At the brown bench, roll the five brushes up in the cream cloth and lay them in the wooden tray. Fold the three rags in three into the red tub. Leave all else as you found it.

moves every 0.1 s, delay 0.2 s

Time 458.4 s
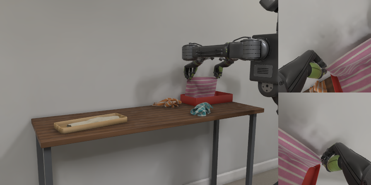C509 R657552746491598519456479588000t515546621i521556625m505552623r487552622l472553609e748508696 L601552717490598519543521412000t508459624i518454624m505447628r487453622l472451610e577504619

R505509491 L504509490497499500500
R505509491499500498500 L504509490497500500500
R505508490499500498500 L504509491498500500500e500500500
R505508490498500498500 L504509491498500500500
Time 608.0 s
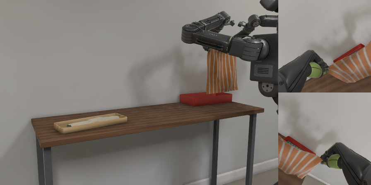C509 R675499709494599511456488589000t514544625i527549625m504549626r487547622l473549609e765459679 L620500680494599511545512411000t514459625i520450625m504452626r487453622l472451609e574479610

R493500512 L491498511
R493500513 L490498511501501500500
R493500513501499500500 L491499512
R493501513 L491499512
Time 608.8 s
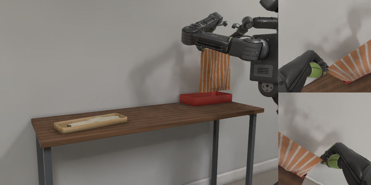C509 R669501721495599511456488589000t514544625i527549625m504549626r487547622l473549609e759461683 L612500691494599511544513411000t514459625i520450625m504452626r487453622l472451609e575481612

R494505512e490501503 L493505511
R494505511 L494506511
R494506510 L494507510
R495508510 L494508510
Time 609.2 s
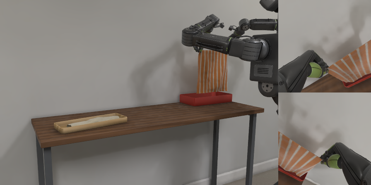C509 R666504726495599511456487589000t514544625i527549625m504549626r487547622l473549609e756462684 L609502697494599511544513411000t514459625i520450625m504452626r487453622l472451609e576483614

R495509509 L495509509
R495509509 L496509508
R496509507 L496508507e501502502
R497507505 L497507505
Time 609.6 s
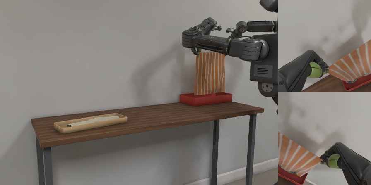C509 R663508731495599511456487589000t514544625i527549625m504549626r487547622l473549609e753464686 L607507701494599511544513411000t514459625i520450625m504452626r487453622l472451609e576486615

R498505503 L498505503
R499503501 L499503502
R500501500 L499501500
L500500499
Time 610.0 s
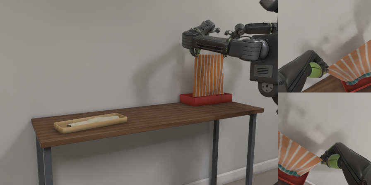C509 R662511733495599511456487589000t514544625i527549625m504549626r487547622l473549609e751466687 L606509704494599511544513411000t514459625i520450625m504452626r487453622l472451609e576486616

hold
hold
hold
hold
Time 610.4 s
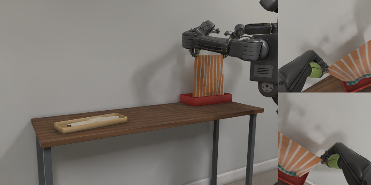C509 R662511733495599512456487589000t514544625i527549625m504549626r487547622l473549609e751466688 L606510704494599512544513411000t514459625i520450625m504452626r487453622l472451609e576486616

hold
hold
hold
hold
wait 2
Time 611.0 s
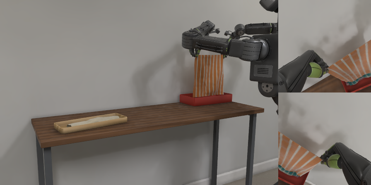C509 R662511733495599512456487589000t514544625i527549625m504549626r487547622l473549609e751466688 L606510704494599512544513411000t514459625i520450625m504452626r487453622l472451609e576486616

hold
R500500499 L500500499
R500502499 L500502499
R500504500 L500505499
R500506500 L500506500
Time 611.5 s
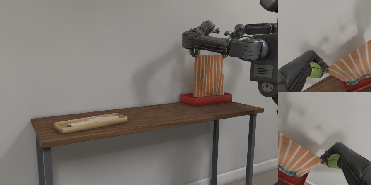C509 R662512733495599512456487589000t514544625i527549625m504549626r487547622l473549609e751466688 L606510704494599511544513411000t514459625i520450625m504452626r487453622l472451609e576487616

R500508501501500501500 L500507501
R500509502 L499508502501500501500
R500509502501500501500 L499510502
R499509503e497502502 L498510503501500501500
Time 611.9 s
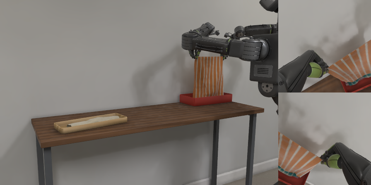C509 R662515734494599512456486589000t514544625i527549625m504549626r487547622l473549609e752468689 L606514705494599512544514411000t514459625i520450625m504452626r487453622l472451609e576489616

R498510504502500500500 L498509504502500501500
R497509506502500501500 L497509505
R497509506502500501500 L496510506502499501500
R497508506502500501500 L497509507503500501500
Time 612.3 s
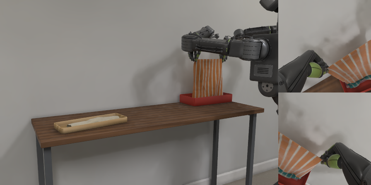C509 R661520737493599514456484588000t514544625i527549625m504549625r487547622l473549609e751469689 L604519707493599514544516411000t514459625i520450625m504452626r487453622l472451609e576491616

R497508506502500501500 L497508506502500501500
R496509507502500501500 L496508506502500501500
R496508507502500501500 L496508507502500501500
R497508507502500501500 L496509506502500501500
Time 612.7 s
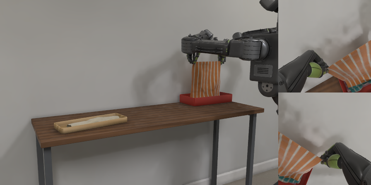C509 R659524740491598517456481588000t514544625i527549625m504549625r487547622l473549609e749472691 L603523710491598517544519412000t514459625i520450625m504452626r487453622l472451609e576494617

R497508506502500501500 L496508506502500501500
R496508506502500501500 L496508506502500501500
R496509507502500501500 L496508507
R496509507502500501500 L497509507501500501500
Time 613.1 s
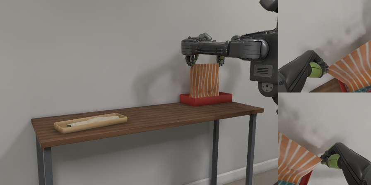C509 R658528744490598520457478587000t514544625i527549625m504549625r487547622l473549609e747475692 L601527714490598520543522413000t514459625i520450625m504452626r487453622l472451609e576497618

R497508507 L497509507502500501500
R497508506501500501500e493502501 L496509506
R497507506e493502501 L496508506
R497506505502500500500e493505502 L496507505501500500500
